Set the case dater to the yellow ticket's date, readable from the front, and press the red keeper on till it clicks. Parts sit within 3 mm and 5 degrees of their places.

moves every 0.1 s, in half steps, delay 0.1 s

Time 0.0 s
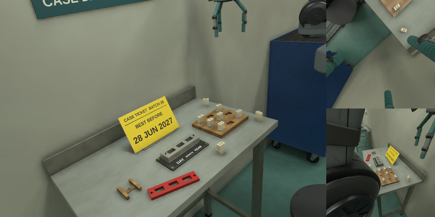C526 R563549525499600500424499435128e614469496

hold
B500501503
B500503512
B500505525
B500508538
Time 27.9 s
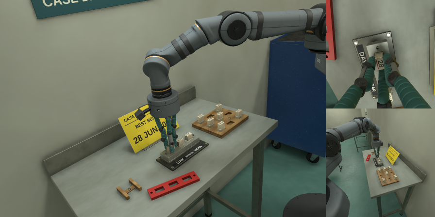C526 R487619422500600500405500533018e543528425

hold
hold
R500500500500500500510
R500500500500500500507
hold
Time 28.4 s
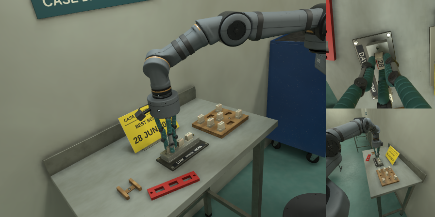C526 R487620422500600500405500533022e543529425

hold
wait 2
R500494500
R498482499
R500460500
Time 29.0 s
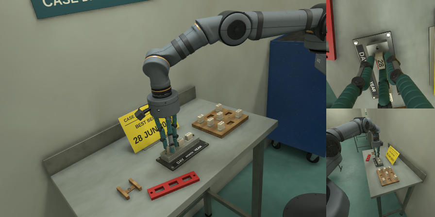C526 R487619422500600500406500533025e543528425

R500438500
R501424498
R502420501
R502424501
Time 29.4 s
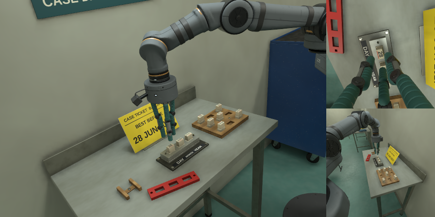C526 R487604421500600500406500533025e545520426

R502432501
R500454500500500500500
R500476500
R500492500
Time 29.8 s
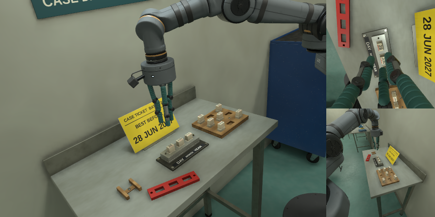C526 R487592421500600500405500533025e546513427

R500498500
hold
hold
B500500501
B500500511
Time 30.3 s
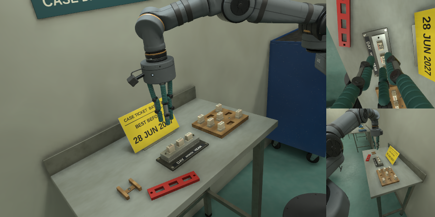C526 R487591421500600500405500533025e546513427

B500500528
B500500544
B500500551
B500500547
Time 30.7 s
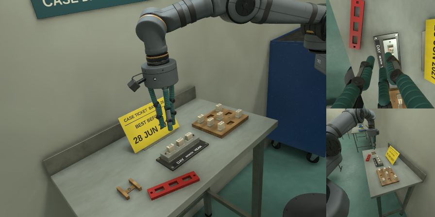C526 R489591408500600499403500525025e548513418

B500500532
hold
hold
hold
